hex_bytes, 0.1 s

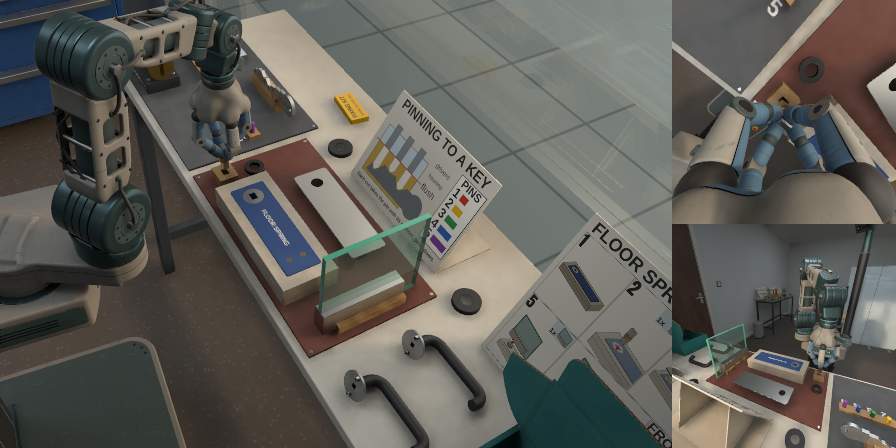R -159 898 1005, 0 100 0, 51 0 -86, 13, tips 0 -15 157, 11 0 157, 0 16 157, -11 0 157. Base. Camera 984, 5 74 67, 100 -7 0

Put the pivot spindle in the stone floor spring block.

80786977B800800800FFF800800800800800800800800800800800800800800800
